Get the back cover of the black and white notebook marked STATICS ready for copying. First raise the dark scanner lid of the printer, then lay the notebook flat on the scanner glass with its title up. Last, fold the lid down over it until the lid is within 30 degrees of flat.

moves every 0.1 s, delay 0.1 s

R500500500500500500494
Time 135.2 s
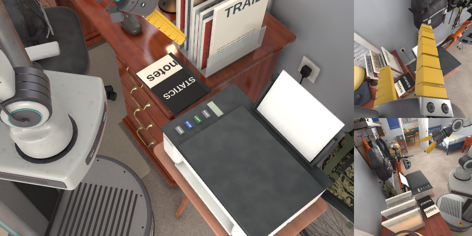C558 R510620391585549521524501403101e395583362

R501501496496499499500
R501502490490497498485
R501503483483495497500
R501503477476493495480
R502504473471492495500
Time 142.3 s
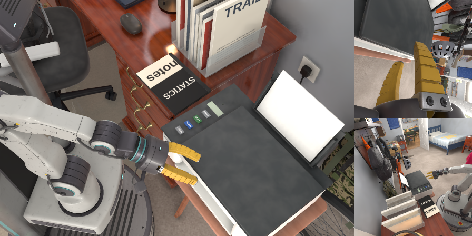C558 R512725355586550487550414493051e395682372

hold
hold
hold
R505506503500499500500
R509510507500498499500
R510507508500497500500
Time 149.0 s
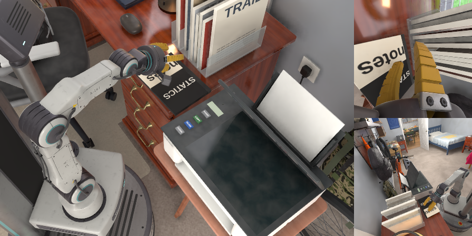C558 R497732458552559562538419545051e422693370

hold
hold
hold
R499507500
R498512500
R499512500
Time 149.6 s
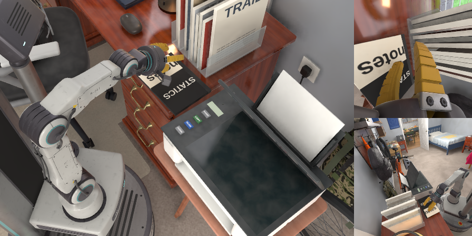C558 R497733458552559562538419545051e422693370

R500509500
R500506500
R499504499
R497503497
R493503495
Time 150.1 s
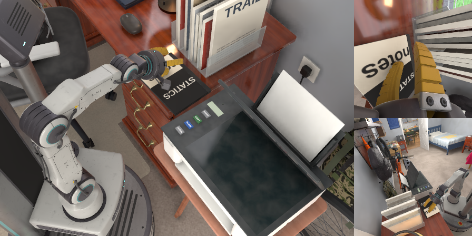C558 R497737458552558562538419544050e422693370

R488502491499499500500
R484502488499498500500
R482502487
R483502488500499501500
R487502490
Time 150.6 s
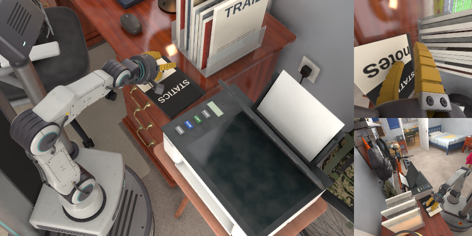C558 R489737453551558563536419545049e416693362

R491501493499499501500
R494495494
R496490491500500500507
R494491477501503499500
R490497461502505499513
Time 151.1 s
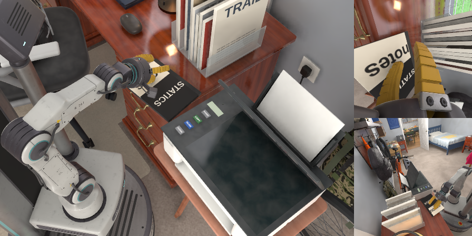C558 R485735448551558563536419546051e411694356

R489499453502507499500
R489501453501507499512
R491508457502507498500
R493517463503507497500
R497529478503505496500
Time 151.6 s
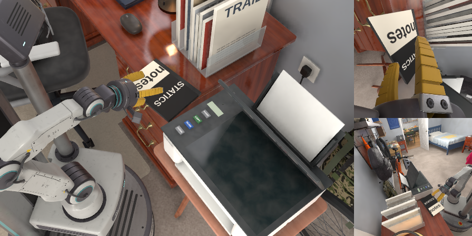C558 R479737425561554559539416537070e393702342

R500535491503502496500
R501524498
R500508499
R500501500500500500500
hold
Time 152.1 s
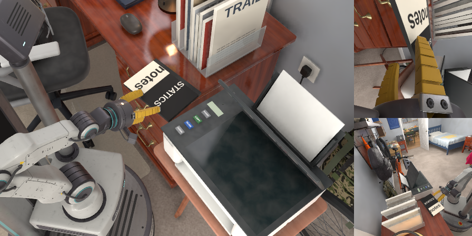C558 R478748421564549559536413533070e391703341

hold
R504500503
R509500507501500499500
R513500512502500498500
R515500514502500498487
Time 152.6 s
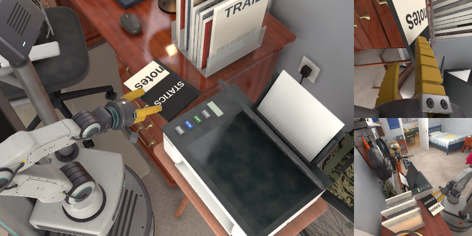C558 R481748423565547560535412532070e395700344

R513500512502500498500
R510500509
R505500505501500499500
hold
hold
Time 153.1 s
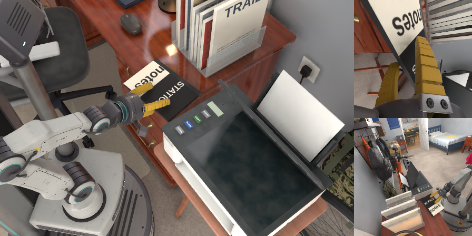C558 R486748428566544561532410530065e400698349

R500500499500500500490
hold
hold
hold
hold
R500494500502500498500
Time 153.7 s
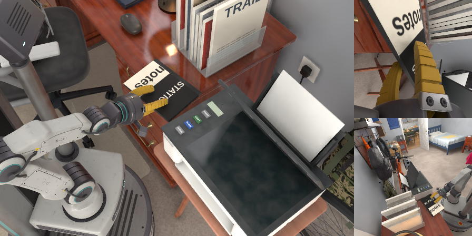C558 R486748428566544561532410530052e400698349

R500487500504500496477
R501483500505500494500
R502482501505500494500
R501489501504500496500
hold
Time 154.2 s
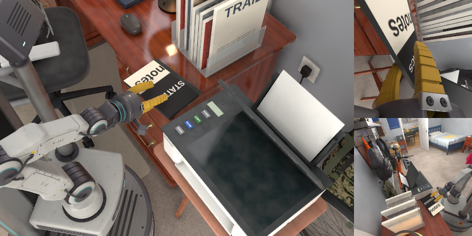C558 R486741428569535563525406523050e397699347

hold
R501499500500500500465
hold
hold
hold
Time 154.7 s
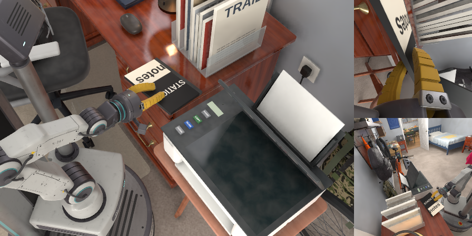C558 R486740428570532564524405522021e397699347

hold
hold
hold
R500495499
R499490499
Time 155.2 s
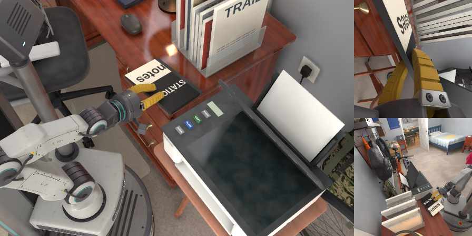C558 R486740428570533564524405522018e397699346

R498483498
R497477497
R497475497501500499500
R497475497
R497476497502500499500
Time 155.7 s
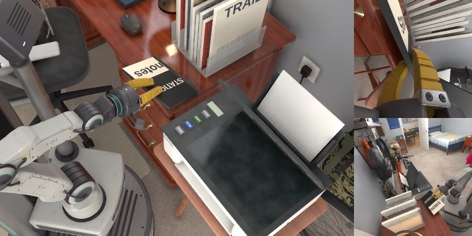C558 R485729427570532564524405522018e393701343

R497477497
R498481498501500499500
R499487499
R500493499
hold
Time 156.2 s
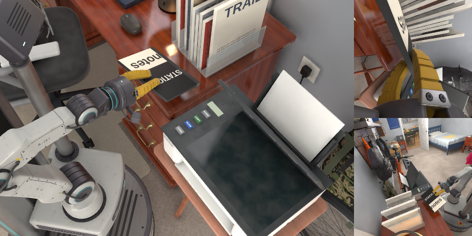C558 R483720426570531564523405521018e392702342

hold
R500500500
R502499500
R511496497500503501500
R523492493499507502500
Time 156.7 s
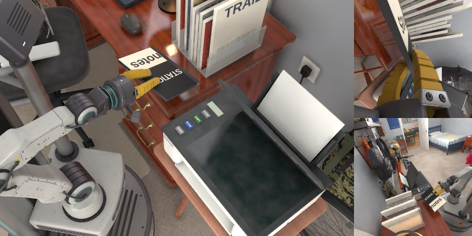C558 R484719425571531564523405521018e392702343

R533490484498511502500
R539490474498514502500
R539492465499516502500
R538495458499517502500
R534497453500517501500
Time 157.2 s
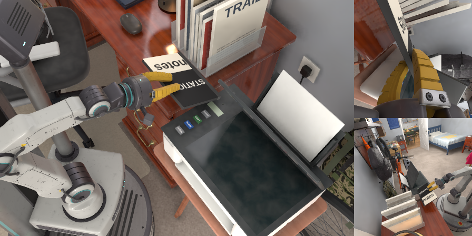C558 R503715413581537545533407518018e395698355

R529500449500517500500
R524502446501517498500
R520504444501518496500
R515506442501518494500
R510507443501517493500
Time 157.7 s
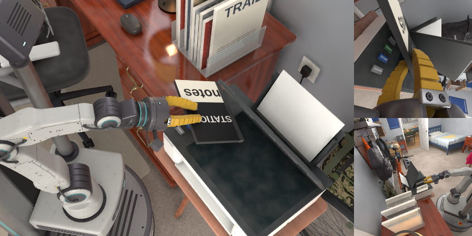C558 R515715389591536520535407507018e395697363

R505506453501514493500
R502505463500511494500
R501505468500509494500
R501506469500509494500
R497510465499510492500
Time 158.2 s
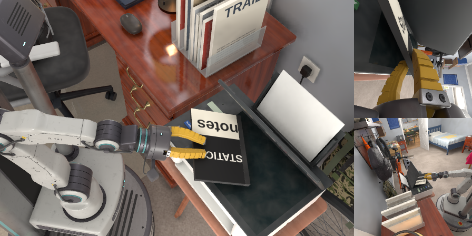C558 R519719364597524496524403499018e394697370

R492515464499511491500
R490518474500508494500
R490518486500505498500
R492516493
R495514496500501501500
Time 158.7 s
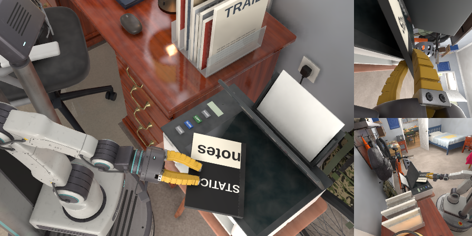C558 R515727352597515483515401497018e393697373

R498512498
R500508499
R500506499
R500505499500500501538
R501503499500500502500
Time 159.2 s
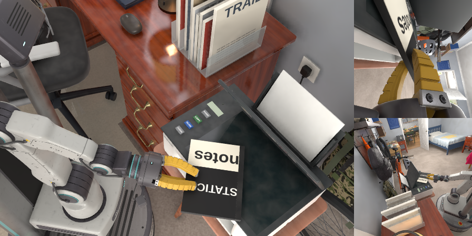C558 R514732351597515481514401497018e394697373

R500501500500500503500
R500500500
hold
hold
hold
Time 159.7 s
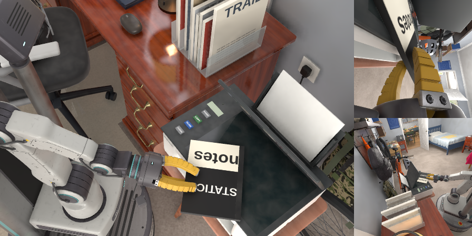C558 R514733351597517481517401497035e394697374

hold
hold
hold
R499500495502502507500
R497500490503503514500
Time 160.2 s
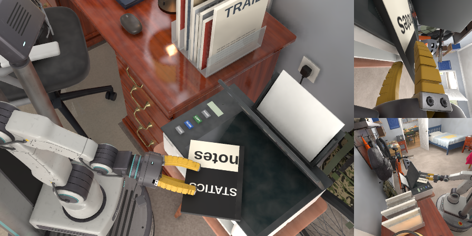C558 R514733351597517481517401497053e394697374

R495499491503503514500
R495500494502502511500
R495500495502502510500
R495500494503502510460
R492499491503503511460
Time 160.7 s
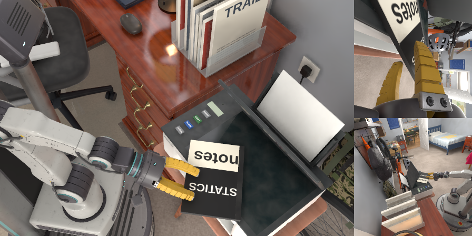C558 R511732347589541478540409490053e393698375

R489498488503504511460
R488496484503506511500
R489494480503507511460
R490492479503507510460
R492493479503507508465
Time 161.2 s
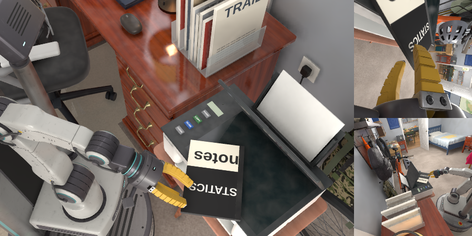C558 R505730340577558474555419481035e396697377

R498496486
R504499493
R506500497
R507500498
R509500496
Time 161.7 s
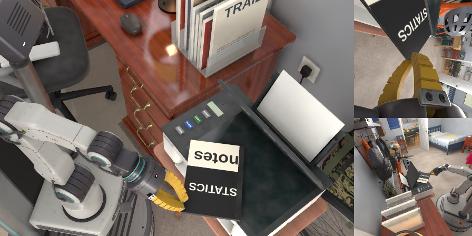C558 R505728334571564471559423476001e401695376

R513500494499500499500
R518500492
R522500490
R523500491500500499500
R524500493499500498500
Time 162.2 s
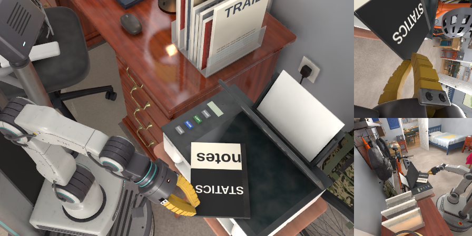C558 R513728330572563471559423476001e408694374

R524500494499499497500
R524500495499499497500
R524500496499499497500
R525499497499498498500
R525500499499498498500
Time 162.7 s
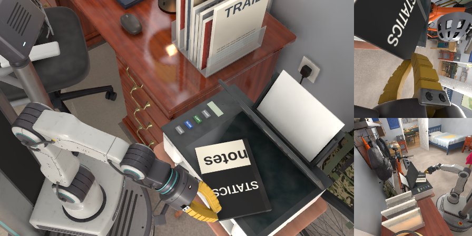C558 R528728327575560471556420478001e422693368

R525500501499498497500
R525500502499498497500
R525500503499498498500
R524500504499497498500
R524499504499497497500
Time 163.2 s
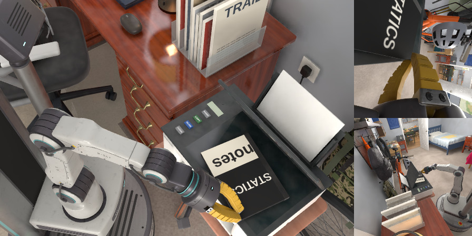C558 R540728327578557473554418482001e430693365

R520499504
R513500504500499499500
R506500503500499500500
R502500501
hold
